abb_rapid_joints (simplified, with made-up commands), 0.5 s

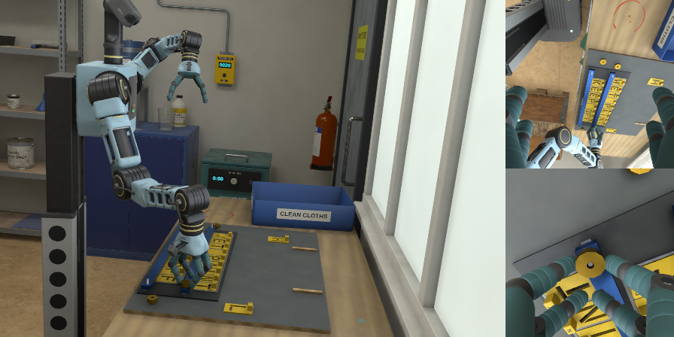R joints 16 14 53 82 -1 -104 159, 340 -555 51, 3 8 -100, -83 55 2, 23, tips 18 -18 132, 19 20 131, -19 10 129, -19 -9 129. L joints 149 66 -114 133 -44 80 64, 302 139 445, -1 -34 -94, 100 0 -1, 112, tips 19 66 131, 19 -66 131, -19 -66 131, -19 66 131. Torso joints 846. Base. Camera 330 -1801 652, 12 97 -23, 99 -10 7
T_ROB_R: MoveAbsJ [15.8,13.7,53.1,81.5,-0.9,-104.4,159.4], v10, fine, tool0;
T_ROB_R: g_MoveTo 22.5;
T_ROB_R: Set_thumb [18.3,-18.4,131.5];
T_ROB_R: Set_index [18.6,20.4,131.0];
T_ROB_R: Set_middle [-18.6,9.7,128.7];
T_ROB_R: Set_ring [-18.6,-9.3,128.7];
T_ROB_L: MoveAbsJ [149.1,65.7,-114.2,132.5,-43.8,79.7,63.8], v10, fine, tool0;
T_ROB_L: g_MoveTo 111.7;
T_ROB_L: Set_thumb [18.6,66.1,131.0];
T_ROB_L: Set_index [18.6,-66.1,131.1];
T_ROB_L: Set_middle [-18.6,-66.1,131.0];
T_ROB_L: Set_ring [-18.6,66.1,131.0];
Set_torso [845.6];
Set_base [0.0,0.0,0.0];

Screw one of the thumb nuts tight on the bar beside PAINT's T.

T_ROB_R: MoveAbsJ [11.3,16.9,48.4,82.3,5.0,-106.2,139.2], v40, fine, tool0;
T_ROB_R: g_MoveTo 36.6;
T_ROB_R: Set_thumb [18.3,-26.7,131.5];
T_ROB_R: Set_index [18.6,26.5,131.1];
T_ROB_R: Set_middle [-18.6,25.6,131.0];
T_ROB_R: Set_ring [-18.6,-25.4,131.2];
